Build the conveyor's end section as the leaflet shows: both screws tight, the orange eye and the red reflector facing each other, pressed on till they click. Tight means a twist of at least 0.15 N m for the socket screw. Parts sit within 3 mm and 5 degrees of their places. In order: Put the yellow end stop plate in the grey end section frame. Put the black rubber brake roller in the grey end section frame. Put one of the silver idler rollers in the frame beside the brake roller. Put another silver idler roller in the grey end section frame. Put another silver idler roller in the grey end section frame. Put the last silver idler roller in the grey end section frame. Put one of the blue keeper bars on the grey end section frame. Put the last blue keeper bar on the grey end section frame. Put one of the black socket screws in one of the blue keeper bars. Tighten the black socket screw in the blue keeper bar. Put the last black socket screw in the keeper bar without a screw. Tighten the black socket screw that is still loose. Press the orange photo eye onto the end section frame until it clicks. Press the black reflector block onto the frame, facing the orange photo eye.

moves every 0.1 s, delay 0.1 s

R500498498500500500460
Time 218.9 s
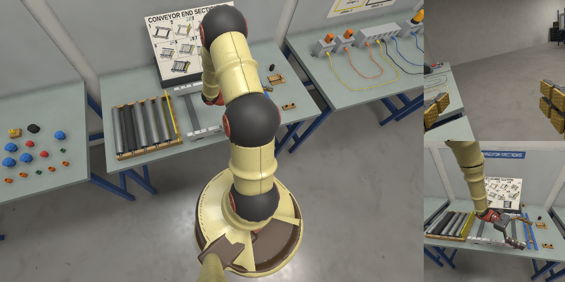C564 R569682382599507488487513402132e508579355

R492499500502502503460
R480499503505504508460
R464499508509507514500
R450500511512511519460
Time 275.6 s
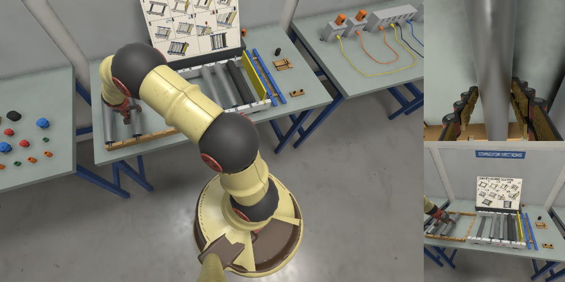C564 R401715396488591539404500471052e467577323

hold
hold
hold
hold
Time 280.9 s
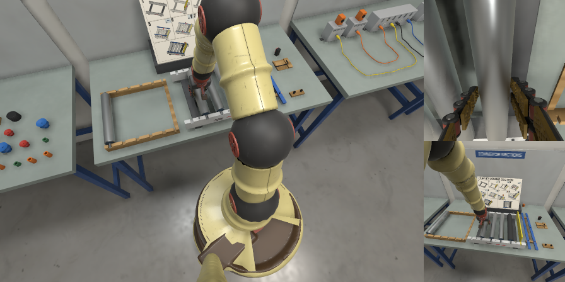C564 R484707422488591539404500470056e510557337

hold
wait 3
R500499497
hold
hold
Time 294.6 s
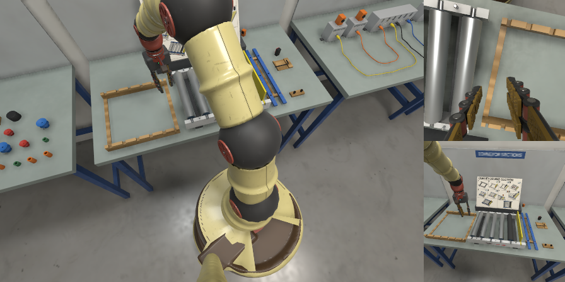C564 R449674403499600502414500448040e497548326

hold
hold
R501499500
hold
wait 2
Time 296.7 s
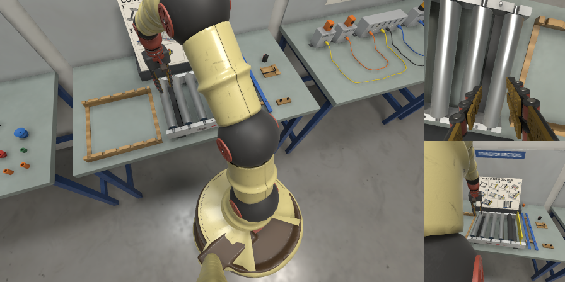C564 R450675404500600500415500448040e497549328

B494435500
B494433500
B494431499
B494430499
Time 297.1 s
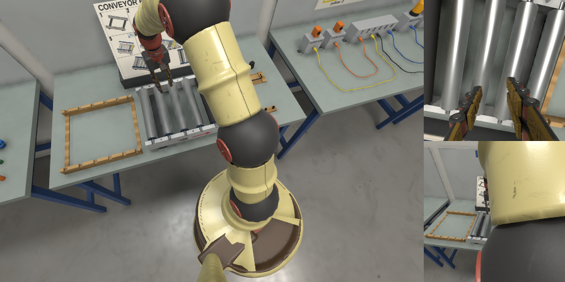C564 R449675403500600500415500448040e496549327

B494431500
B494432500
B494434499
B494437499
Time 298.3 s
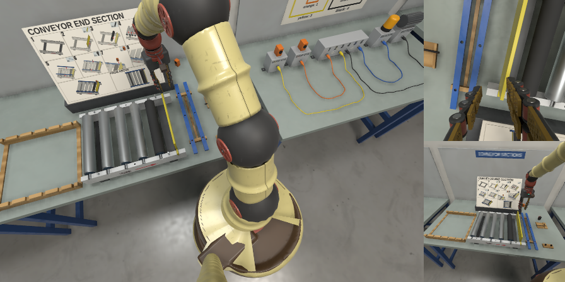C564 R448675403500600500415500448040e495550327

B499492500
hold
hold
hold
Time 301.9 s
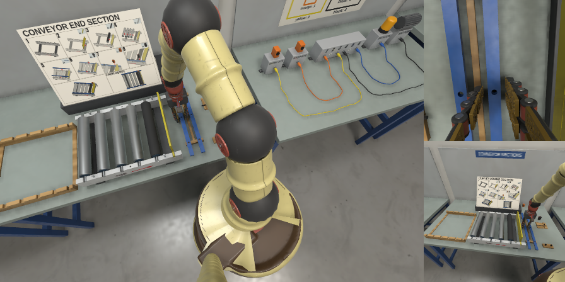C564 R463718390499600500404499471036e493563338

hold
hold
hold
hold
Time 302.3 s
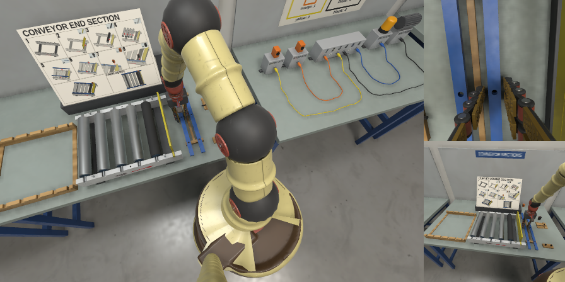C564 R463718390499600500404500471027e493563337

hold
hold
hold
hold
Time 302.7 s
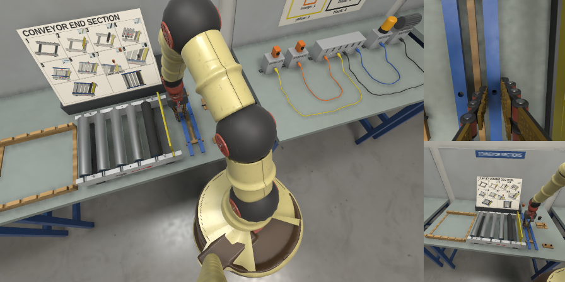C564 R463718390500600500404500471020e493563338

hold
R500491499
R500482499
R501466500
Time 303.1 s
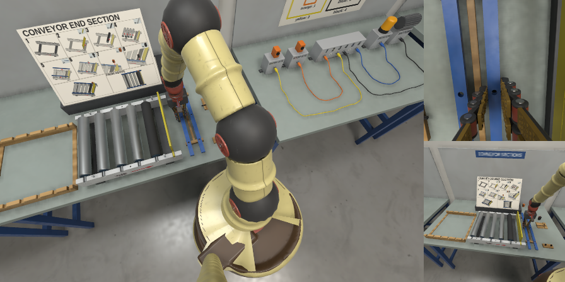C564 R463717390500600500404500471020e493562337

R501453500
R501444500
R500444499
R495449501500503499500
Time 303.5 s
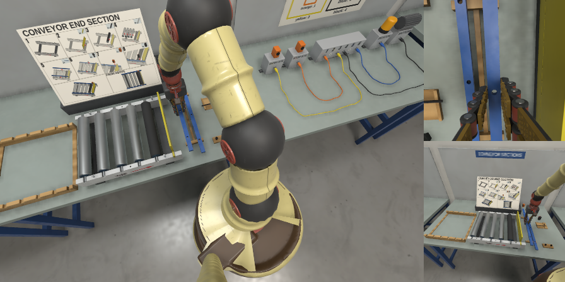C564 R463700390499600500404499471020e498553329

R489458503500507499500
R480471504500512500500
R474483504499516500500
R469492505499518500500
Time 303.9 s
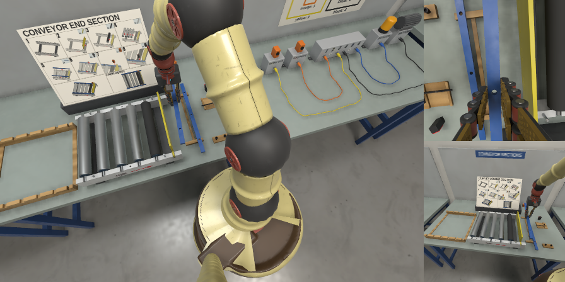C564 R458683391500600501402500481020e499546322

R468496505500518501500
R468497504501518501500
R469497504501519501500
R469497504500519501500
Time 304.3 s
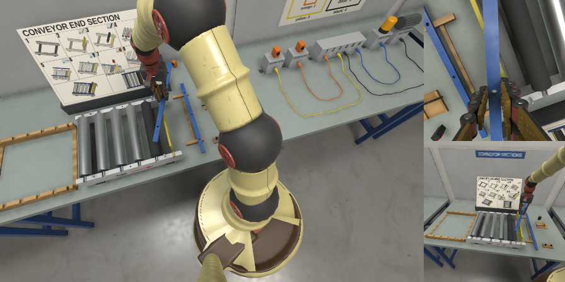C564 R445682393500600500400500508020e493550324

R469498505500519501500
R469498505501519501500
R469498505501519500500
R469497504500519500500
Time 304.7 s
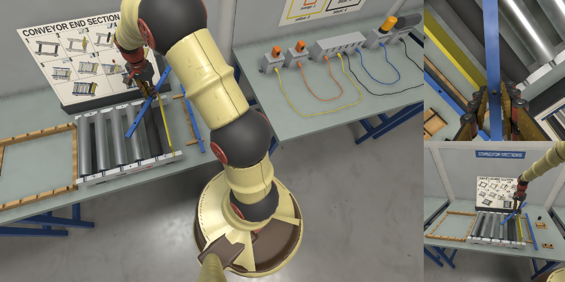C564 R431682395500600500407500537020e486554327

R469497505500518501500
R469497505500518501500
R469497505500519501500
R469498505501519501500
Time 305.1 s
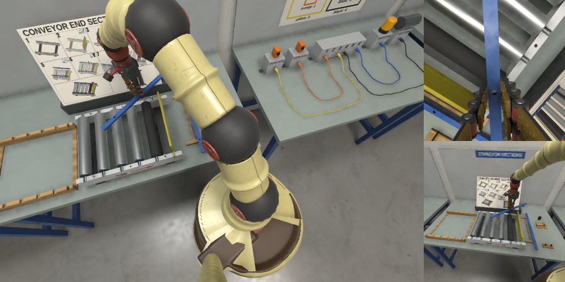C564 R418681398501600500421501561020e479560329

R469498505501519501500
R469498504500519501500
R469497505500518501500
R470497505500518501500
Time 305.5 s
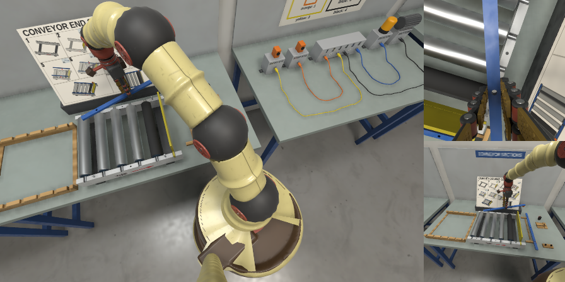C564 R404682400500600500442500581020e471567332

R472498504501517501500
R477503504501515501500
R482509503500511501500
R489520502500507501500
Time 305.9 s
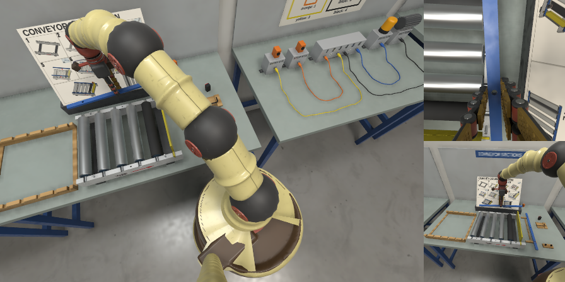C564 R392682402500600500464500593020e464575334

R495527501
R501525499500501500500
R502515499
R502504500
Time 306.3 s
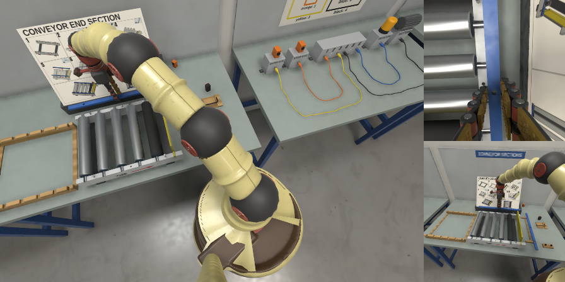C564 R388693402500600500470500595020e460582336

hold
hold
hold
hold
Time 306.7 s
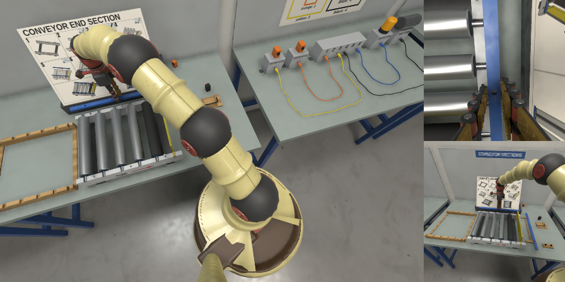C564 R388694402500600500470500596020e460583337

hold
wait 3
R504498494
R507499489
R508499486
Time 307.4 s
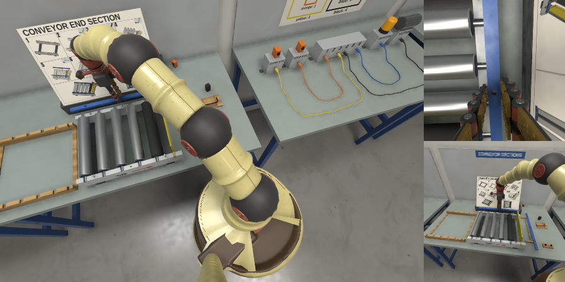C564 R389695401500600500470500596020e460582336

R507499488
R504502494
R502505498
R501507500
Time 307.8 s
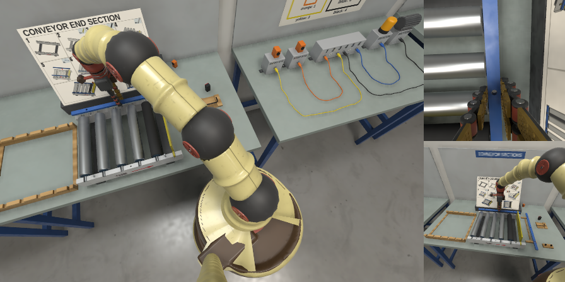C564 R390696397500600500470500595020e461579334

R501507500
R502507499
R502506499
R502505499
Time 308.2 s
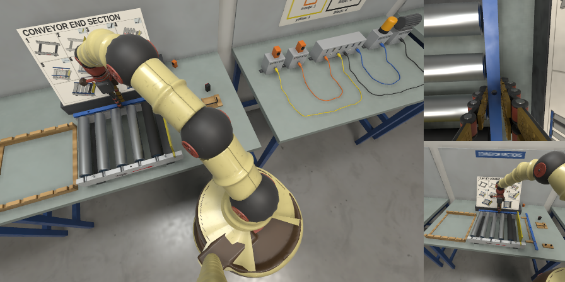C564 R390700397500600500470500595020e460581335

R501504500
R501502500
hold
hold
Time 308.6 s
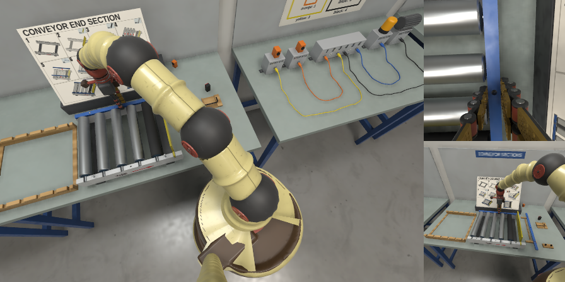C564 R390703397500600500470500596020e460583335

hold
hold
R502498499500500500514
R502497499500500500508
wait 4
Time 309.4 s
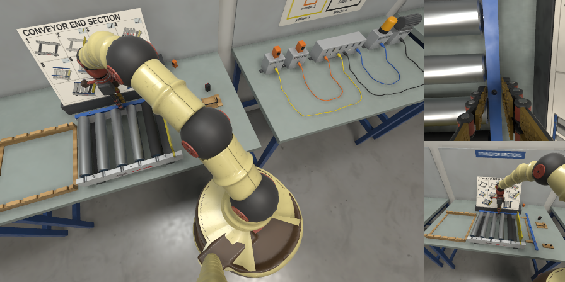C564 R390702397500600500470500596028e460582335

hold
hold
R501491500
R503483500
R512471499
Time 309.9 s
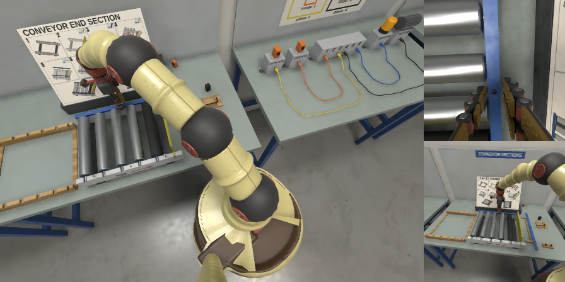C564 R390701397500600500470500596028e460582335

R525466498500500500508
R538465499
R547471499500499500500
R551477498500493500500
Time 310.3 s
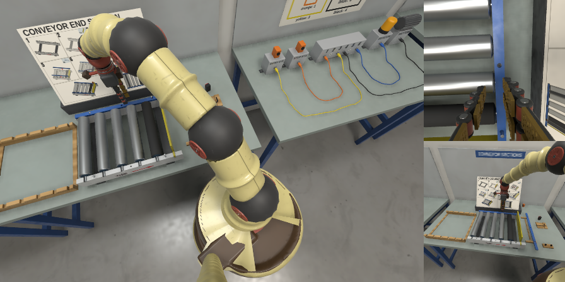C564 R402688397500600500470499595028e468571332

R551482498499488500500
R546486498499484499500
R540491499500481499500
R535495499500480499500
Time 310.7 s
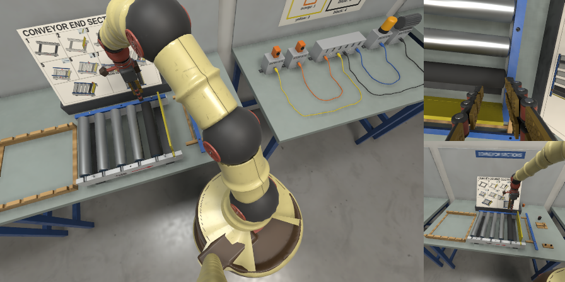C564 R421681396499600500453499588036e480559328

R532497498500481499500
R529498499500481499500
R528497499500480499500
R528498499499480499500
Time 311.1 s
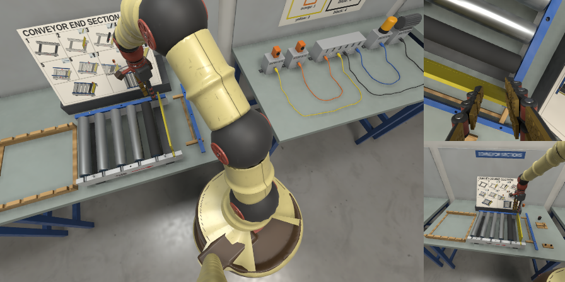C564 R433681396499600501430499571036e487553326

R527499499499481500500
R527499499500481500500
R527498498500481499500
R527498498500481499500
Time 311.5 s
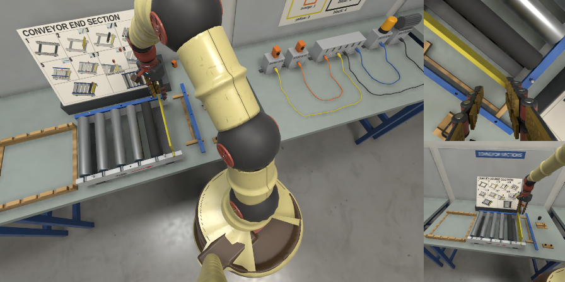C564 R444681395499600500412499548036e493551325

R526498499500481500500
R527499499500481500500
R527498499500481500500
R527499498500481499500
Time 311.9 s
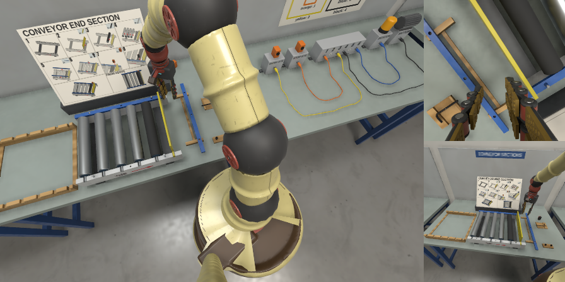C564 R455681395499600500402499522036e498548324

R526498499500481499500
R526499498500481499500
R526499498500481500500
R525504498500482500500
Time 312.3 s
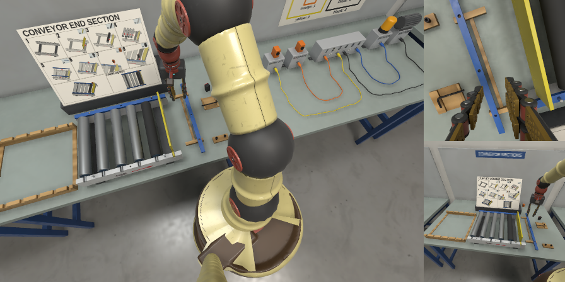C564 R466681395500600500400500494036e503546322

R522512498500484500500
R516527500500488499500
R511540500500492499500
R506544499500496500500
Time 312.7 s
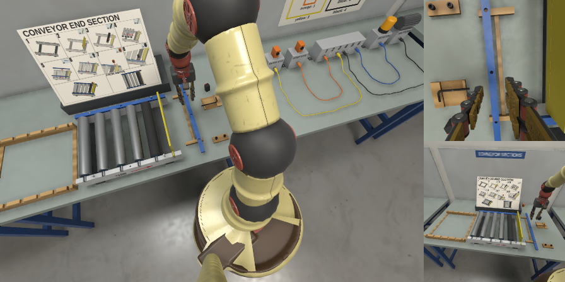C564 R473689395500600500404500473036e505547325

R503539499
R501527498501500500500
R501516498
R500505499
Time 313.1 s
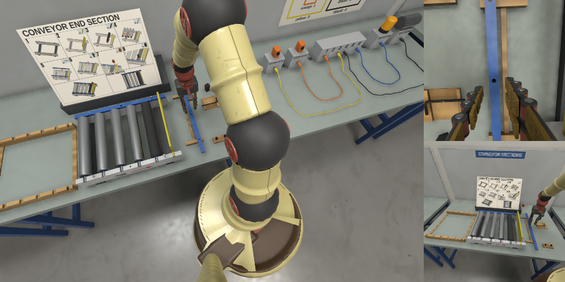C564 R475704394500600500404500471036e503555332

hold
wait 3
R500499499
R499499499
hold
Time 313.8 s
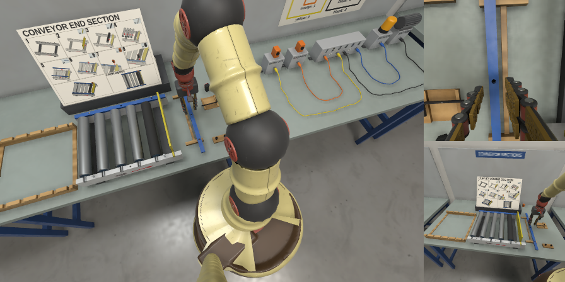C564 R475706394500600500404500471036e502556333

hold
hold
R502505498
R503513498
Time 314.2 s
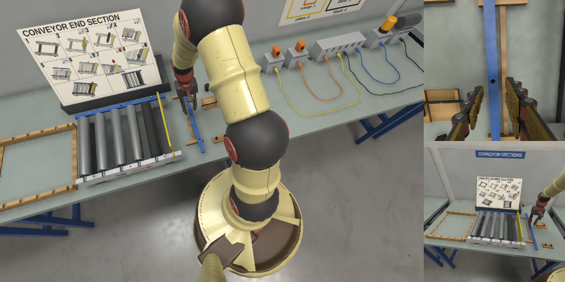C564 R474706395500600500404500471036e502556333

R503521499
R502524500
R501521499
R501514498
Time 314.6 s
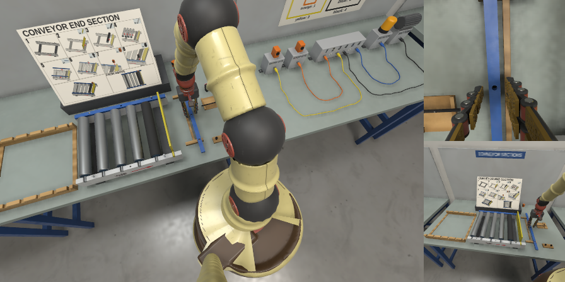C564 R475715394500600500404500471036e501560337

R500505498
hold
hold
R501498500500500500474
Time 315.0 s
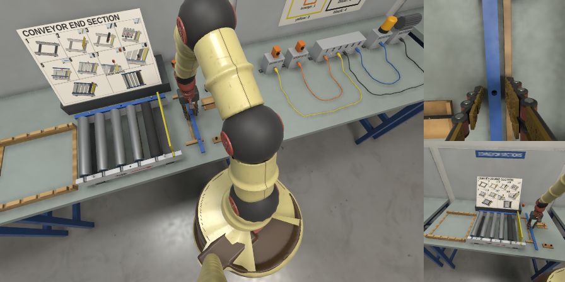C564 R475718394500600500404500471036e500563339

R501499500
hold
hold
hold
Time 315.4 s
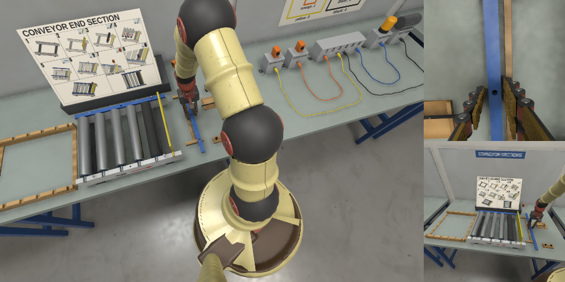C564 R475718394500600500404500471026e500563339

hold
R500498499
hold
hold
